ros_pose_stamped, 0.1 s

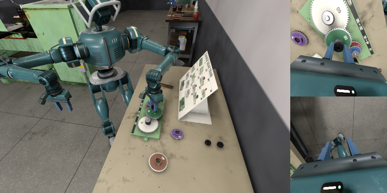R 310 -330 112, 0 0 -100, -52 -85 0, 50. L 516 127 93, 0 0 -100, -100 -6 0, 28. Base. Camera 1025 -161 687, -68 32 -66, 44 90 -3
right_pose: {position: {x: 0.3101, y: -0.3297, z: 0.1115}, orientation: {x: -0.963, y: 0.270, z: -0.001, w: 0.000}}
right_gripper: {position: 0.0503}
left_pose: {position: {x: 0.5162, y: 0.1275, z: 0.0930}, orientation: {x: 0.727, y: -0.687, z: 0.002, w: 0.001}}
left_gripper: {position: 0.0285}
base: {forward: 0.0000, left: 0.0000, turn_left: 0.000}

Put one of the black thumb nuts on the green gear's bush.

right_pose: {position: {x: 0.3101, y: -0.3300, z: 0.1114}, orientation: {x: -0.963, y: 0.270, z: -0.001, w: 0.000}}
left_pose: {position: {x: 0.5162, y: 0.1275, z: 0.0860}, orientation: {x: 0.727, y: -0.687, z: 0.001, w: 0.000}}
left_gripper: {position: 0.0000}
base: {forward: 0.0000, left: 0.0001, turn_left: 0.000}
